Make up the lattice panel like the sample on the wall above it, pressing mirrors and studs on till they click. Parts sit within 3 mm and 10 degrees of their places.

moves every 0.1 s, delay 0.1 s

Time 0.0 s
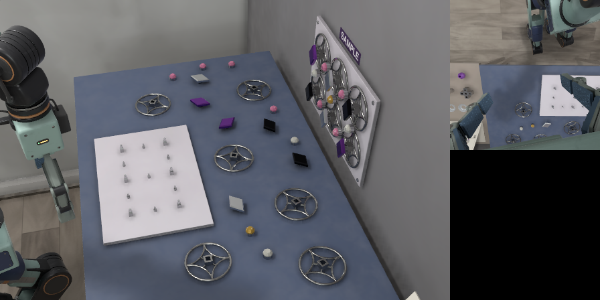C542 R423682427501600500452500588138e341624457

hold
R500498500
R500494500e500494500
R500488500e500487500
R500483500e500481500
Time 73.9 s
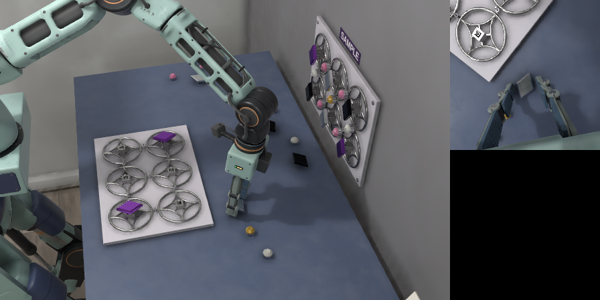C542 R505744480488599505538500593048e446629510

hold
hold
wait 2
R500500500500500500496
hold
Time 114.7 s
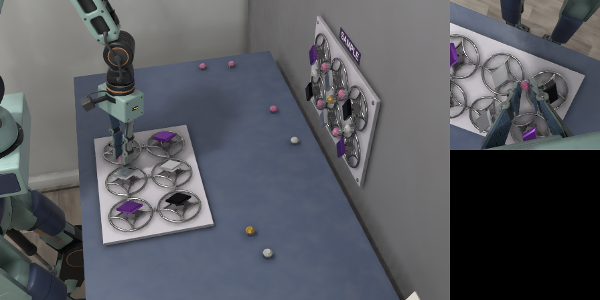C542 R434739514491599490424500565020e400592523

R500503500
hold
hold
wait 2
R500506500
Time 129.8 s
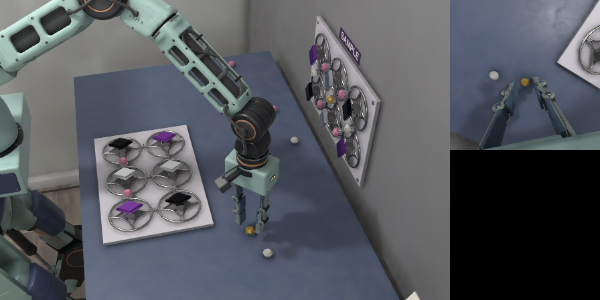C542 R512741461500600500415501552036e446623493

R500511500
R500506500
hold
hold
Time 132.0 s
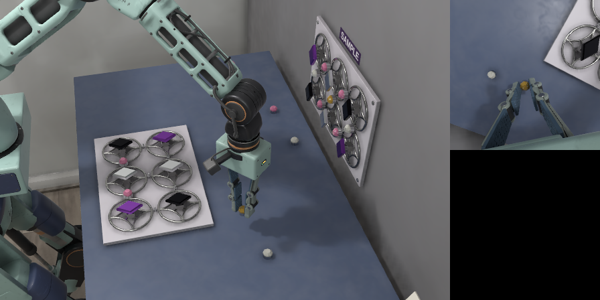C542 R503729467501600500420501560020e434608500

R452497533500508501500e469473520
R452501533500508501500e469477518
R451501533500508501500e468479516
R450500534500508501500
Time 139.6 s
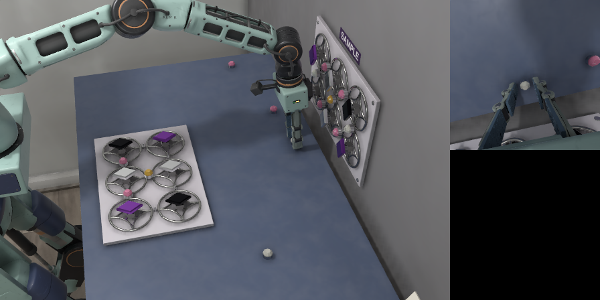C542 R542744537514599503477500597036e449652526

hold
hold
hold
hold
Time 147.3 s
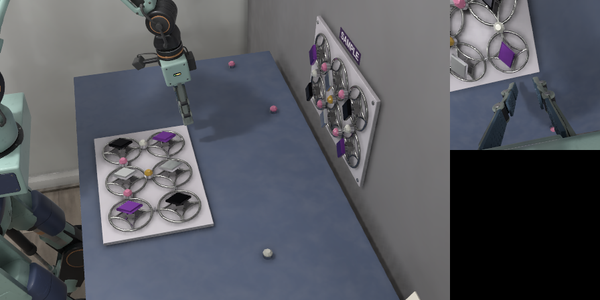C542 R478729546513599503474500597036e405604540

R558501527501501499500
R558500527501501499500
R559500528501501499500e535542509
R559501528501501499500e537547505
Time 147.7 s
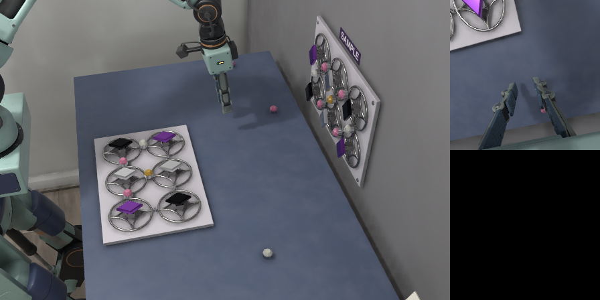C542 R503729558513599503475501597036e419621545

R555505526501501499500e538549498
R548509522e537549492
R540513518502501499500e532549489
R526518512e522539491
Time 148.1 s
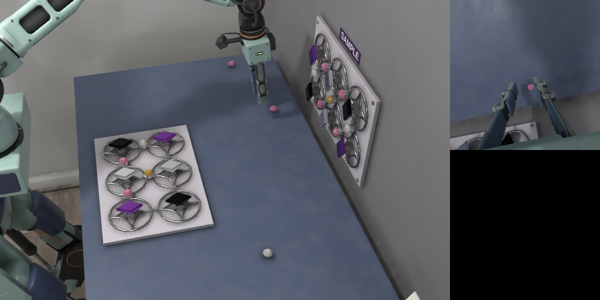C542 R525731568513599502476501597036e436643543

R514519506e511524494
R505511503e504509498
hold
R501500500
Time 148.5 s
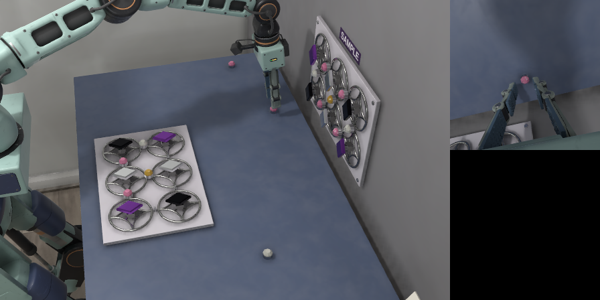C542 R530738571514599503477500597036e439650541

hold
hold
R500505500
R500511500
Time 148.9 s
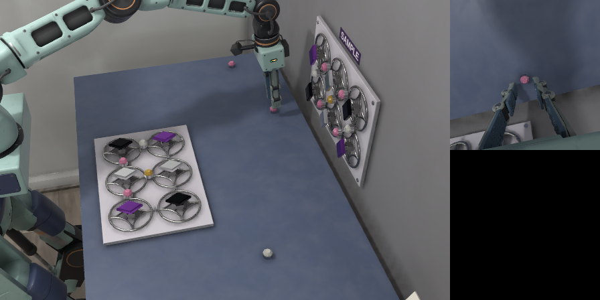C542 R530738571514599504477500597036e439651541

R500515500
R500515500
R500510500
R501505500
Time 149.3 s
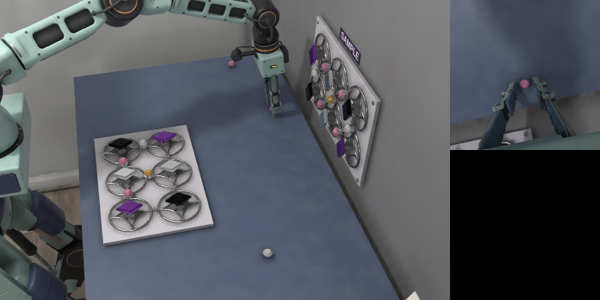C542 R530744571514599504477500597036e440654542

hold
R500501500
R500500500500500500482
hold
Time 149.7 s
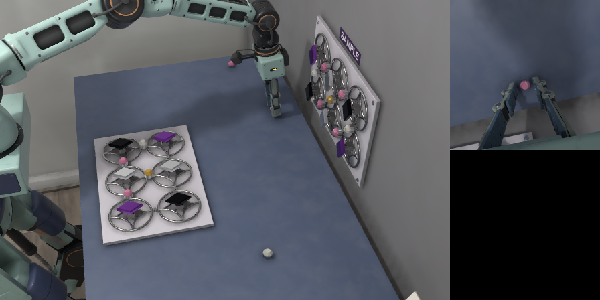C542 R530744571514599504477500597036e440654541

hold
hold
hold
hold
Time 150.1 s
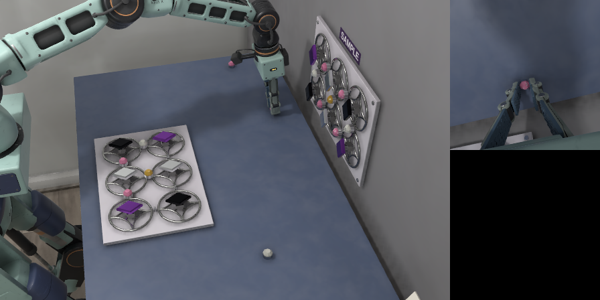C542 R530744571514599504477500597020e440654541

R500500500500500500497
R500500500500500500497
R500500500500500500497
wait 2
R500492500
R499481499
R495467494
R489461486
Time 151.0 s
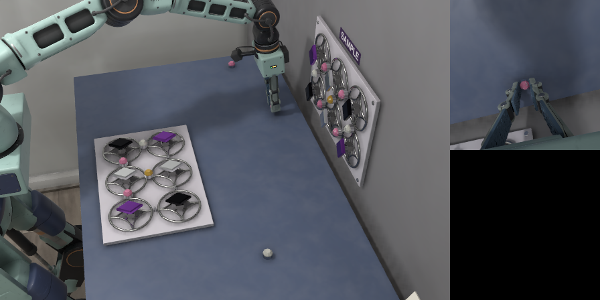C542 R530739570514599504477500597020e438648542

R479468473
R469480462
R463491455
R462497454e474458494
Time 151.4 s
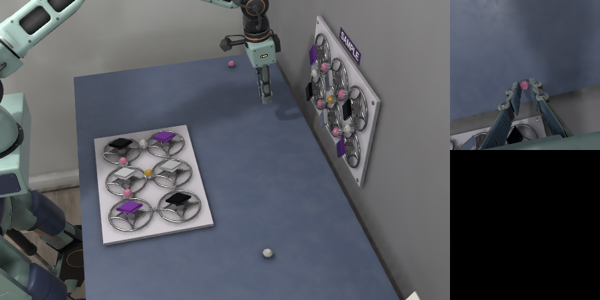C542 R520727557515599504477499597020e427625541

R462501453
R461501452
R462500453
R462500453
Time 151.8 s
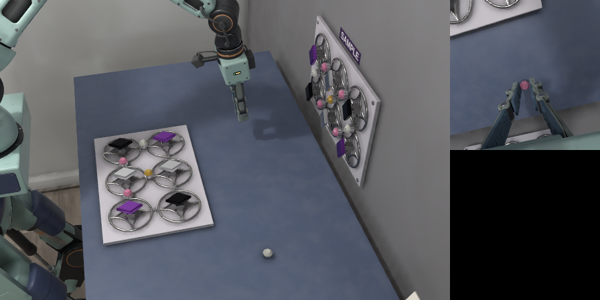C542 R503727537515599505477499597020e418609534

R463500453
R463500453e487477479
R463500453e487479478
R463501454499499501500e488480475
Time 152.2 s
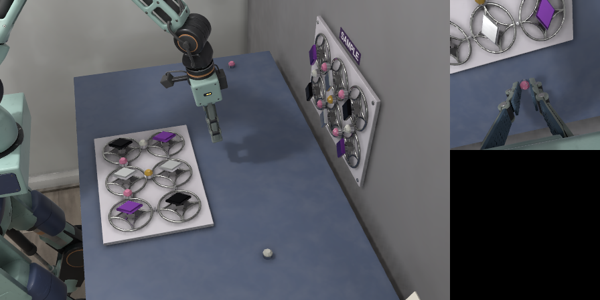C542 R487727517515599504477499597020e412598524

R463502453e489482472
R464504455e492485473
R470510463e499492478
R479517474e508499484
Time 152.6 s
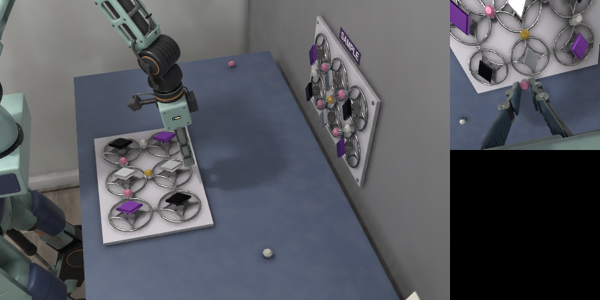C542 R471729497515599504476499597020e409592512

R489521486e515505491
R497520496e516508497
R500513500e511507500
Re504503501
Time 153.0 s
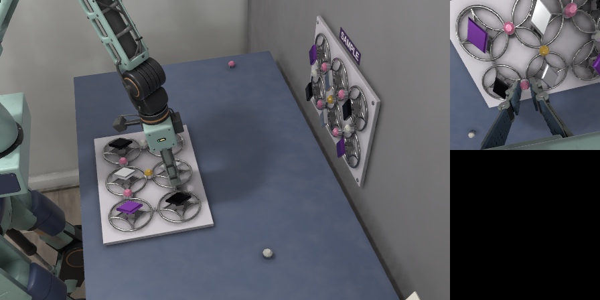C542 R467737492514599504476500597020e415594509

hold
R500500500
hold
R500501500
R500503500500500500490
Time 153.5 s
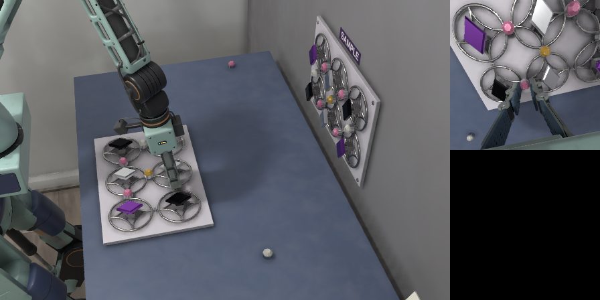C542 R467737492514599504476500597020e415594509

R501505500500500500490
R500505499500500500490
R500503500
hold
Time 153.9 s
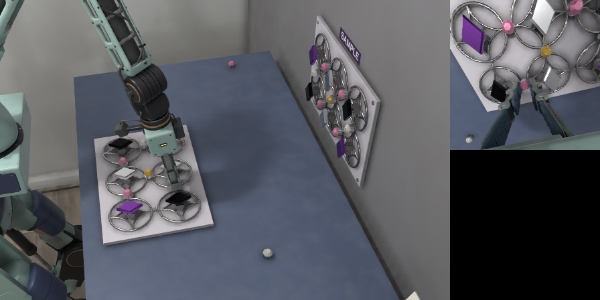C542 R467739492514599503476500597020e417595508

hold
hold
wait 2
R500506500
R499511500
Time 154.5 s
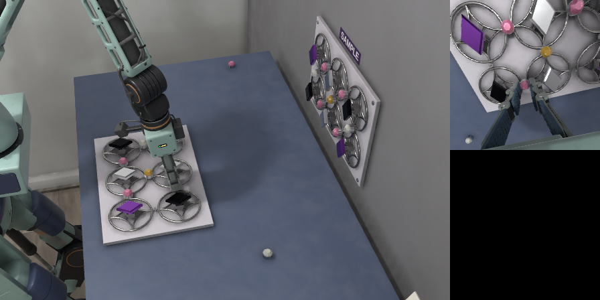C542 R467740492514599504476500597020e417595508

R500509500
hold
hold
R500504500
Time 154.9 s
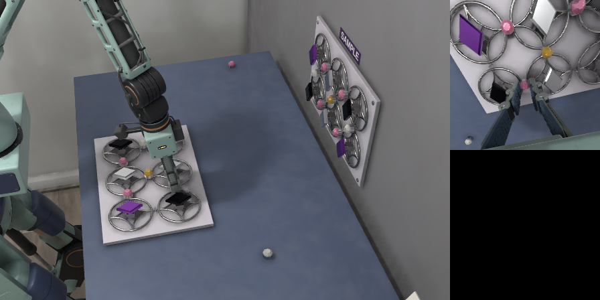C542 R467740492515599504476500597019e418595507

R500500500
R500499500
hold
hold
R500499500500500500510
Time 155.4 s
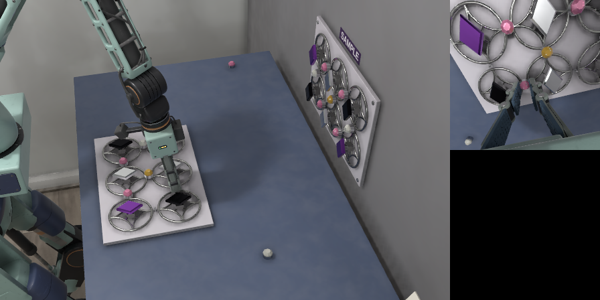C542 R467740492514599504476500597019e417595508

hold
R500499500
hold
R500493500
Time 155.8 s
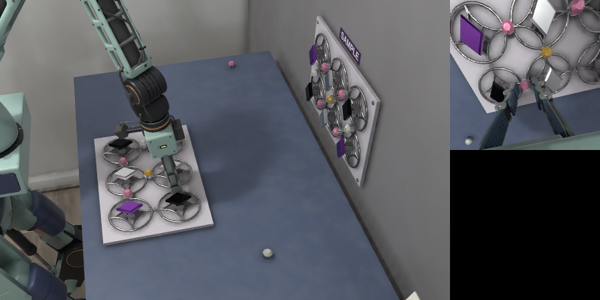C542 R467740492514599504476500597030e417595508

R500481500
R507475494500500500506
R520478483499500501500
R532487472499500503500
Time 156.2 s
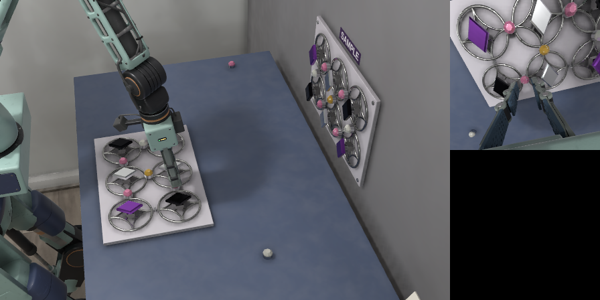C542 R470732490514599504476500597036e413593509

R539495466e529519499
R542499463500500503500e535524496
R543500463499501503500
R542501463499501502500
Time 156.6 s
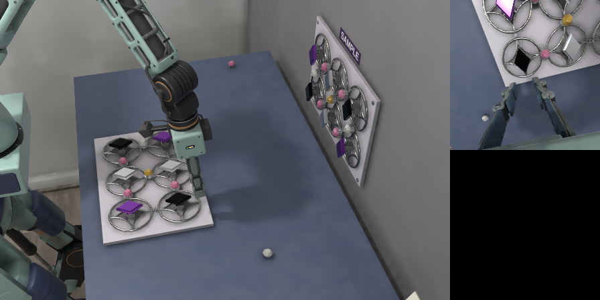C542 R486729475509600503476499597036e427602507

R542501463499500502500
R543501463499500502500
R543500463499500502500
R543504463499500502500
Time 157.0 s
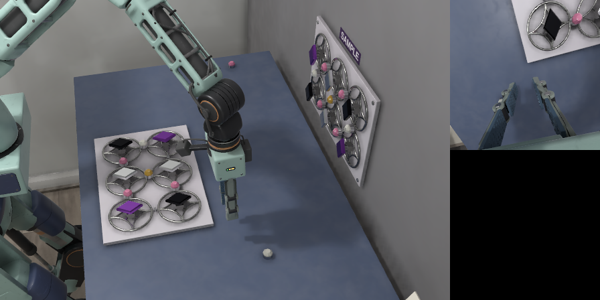C542 R505729459504600501477500597036e441616498

R541512465499500501500
R532518472499501501500
R518520484e515529488
R507515495
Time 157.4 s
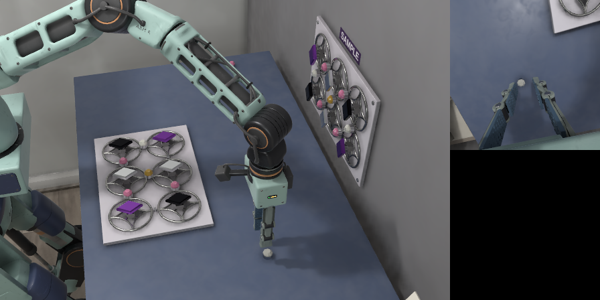C542 R519735446500600500478500597036e451633488

R503507500
R501501500
hold
hold
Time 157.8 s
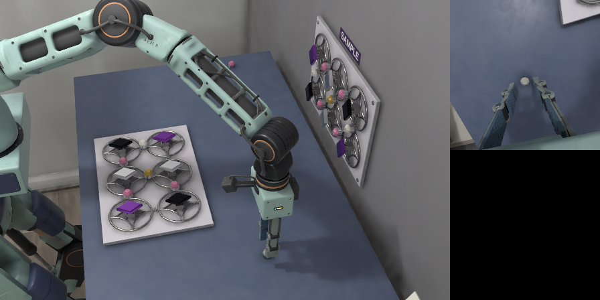C542 R520738445501600500478500597036e452634488

R500505500
R500511500
R500515500500500501500
R500515500
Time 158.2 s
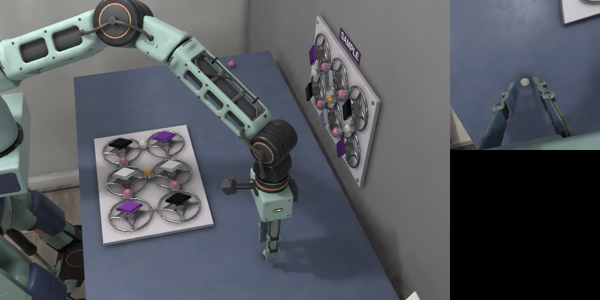C542 R520741445501600500478500597036e453636488

R500511500
R500505500
hold
hold
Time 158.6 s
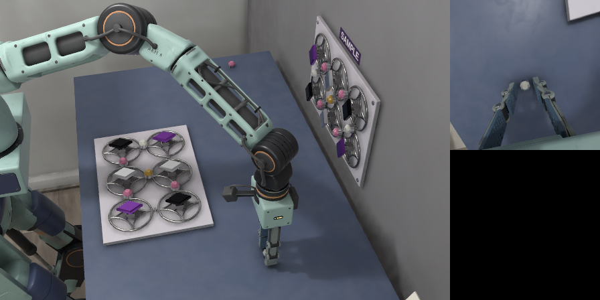C542 R520745445500600500478500597036e453638487

hold
R500500500500500500482
hold
hold
hold
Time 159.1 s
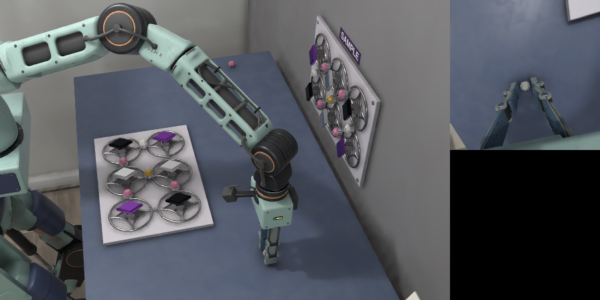C542 R520745445500600500478500597021e453638487

hold
hold
R500500500500500500497
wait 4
R500491500
R499481501
R494469503
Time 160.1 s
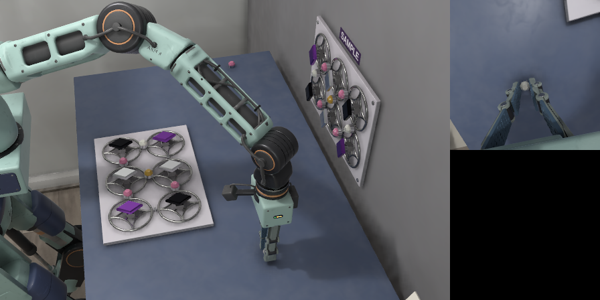C542 R520741445501600500478500597020e452635488

R486463507500501500500
R472467514
R458479520500501500500e475460526
R451490524500502501500
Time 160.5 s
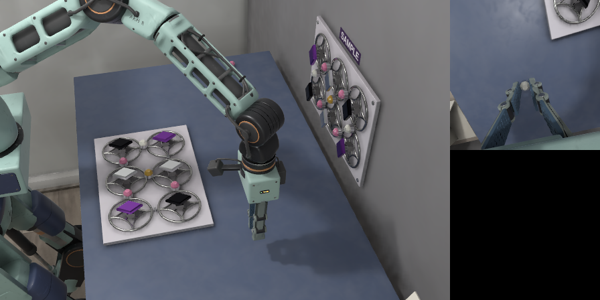C542 R509728451502600500479500598020e444619495

R450497524
R448501524500501501500
R448501524500501501500
R448500525500502501500
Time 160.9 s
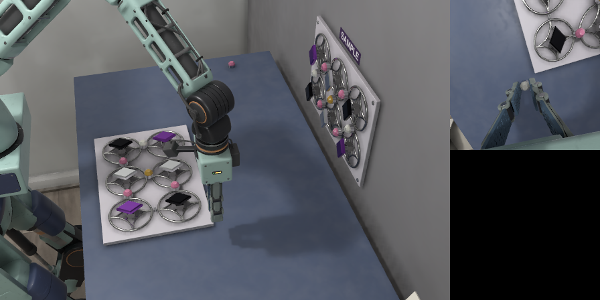C542 R487728461502600500481500598020e430605503

R448500525
R448501524500501501500e468478510
R451504523500501501500e472483509
R461510519500502501500
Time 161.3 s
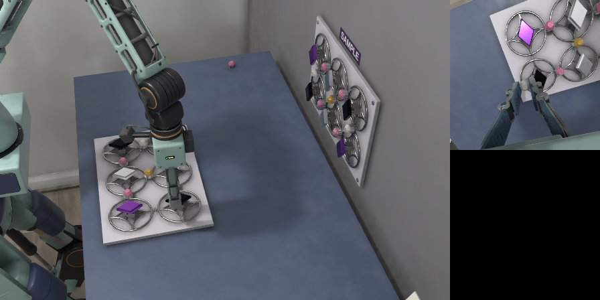C542 R465729472502600500483500599020e416594507

R472516513
R485521506
R495521502
R500513500501500501500
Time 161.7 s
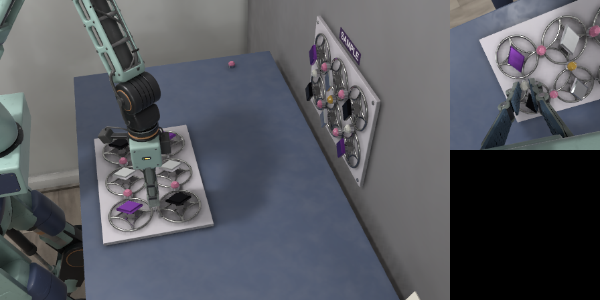C542 R457737475501600500484500599020e417595507

hold
R500500500
hold
hold
R500501500
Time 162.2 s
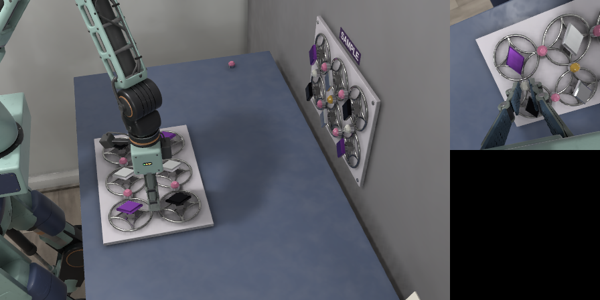C542 R457738475501600501484499599020e418596507

R500503500500500500490
R500505500500500500490
R501505500500500500490
R501503500
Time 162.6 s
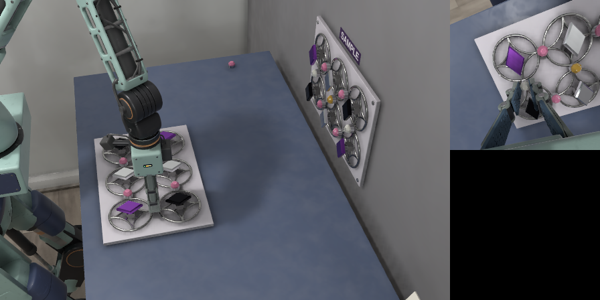C542 R457740475501600501484499599020e420597506

R500501500
hold
hold
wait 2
R500506500
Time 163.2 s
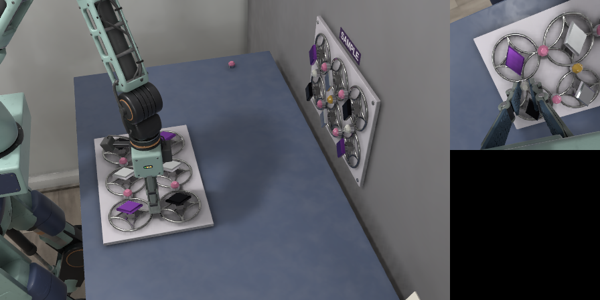C542 R457740475501600501484499599020e420597506

R500511500
R500509500
hold
hold
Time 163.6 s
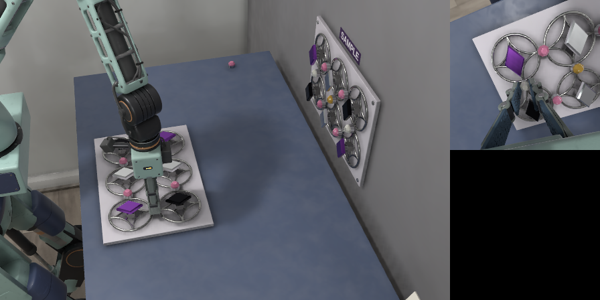C542 R457741475501600501485499599020e421597506

R500504500
R500500500
R500499500
hold
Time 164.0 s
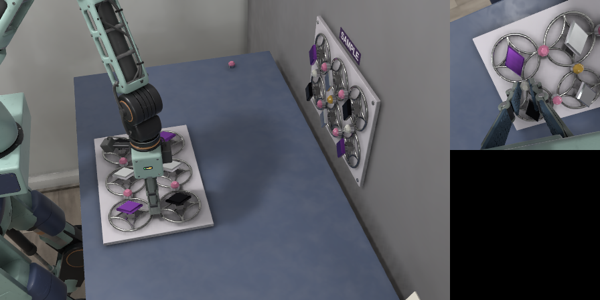C542 R457741475501600501484500599020e421597506

hold
R500499500500500500510
hold
R500499500
hold
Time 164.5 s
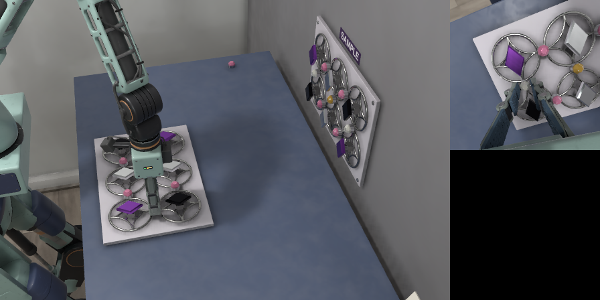C542 R457740475501600501484500599030e420597506

R500492500
R500479500
R503473510500499500506
R508478528500496499500
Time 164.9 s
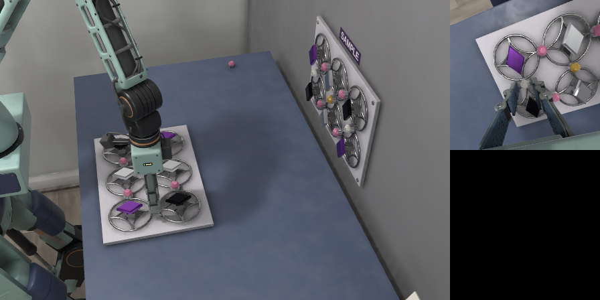C542 R457735476501600501484499599030e414593507

R513487544501494498500e481495520
R516494553501494497500
R517498558501494497500
R517500559501494497500
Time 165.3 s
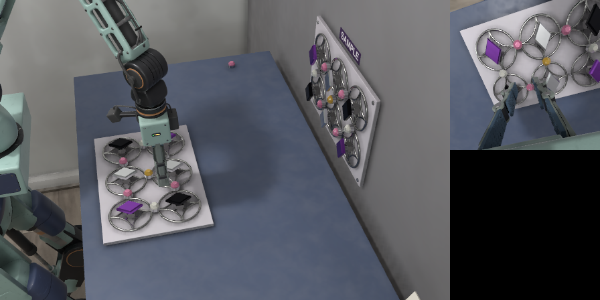C542 R463729495504600502476499597036e408592516

R517501558502494497500
R517500559502493497500
R517500558502493497500e497509523
R517500559502494497500e498511523
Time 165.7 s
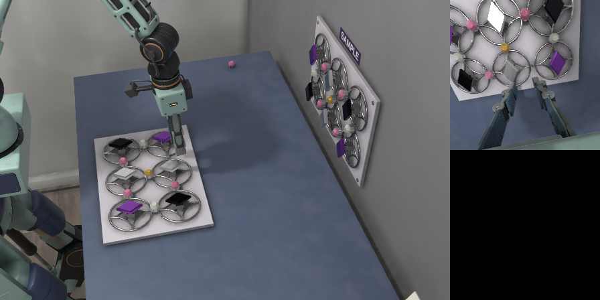C542 R471729521508600504467499594036e406596526

R517500558502494497500e499512522
R517500558502493497500e499513521
R517500558503493497500e500515521
R517500559503494497500e501517522
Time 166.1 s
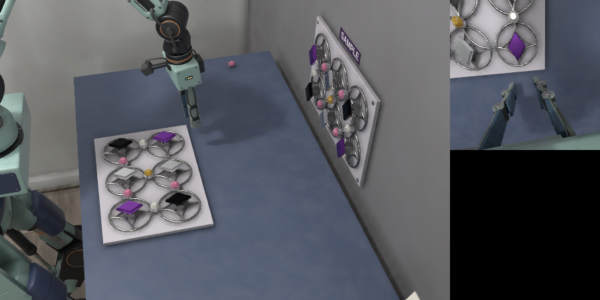C542 R478729547511599507458498591036e405602537

R517500558502494497500
R517500559502493497500
R517501558502494497500
R518500559502494496500
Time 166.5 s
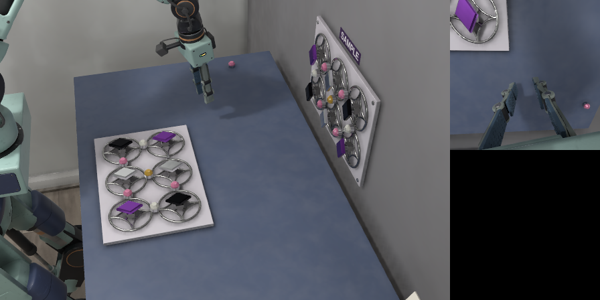C542 R485729572514599510449498586036e407611546

R518500559502493496500
R517500559502493497500
R517500558503494497500e509533519
R518500558503494496500
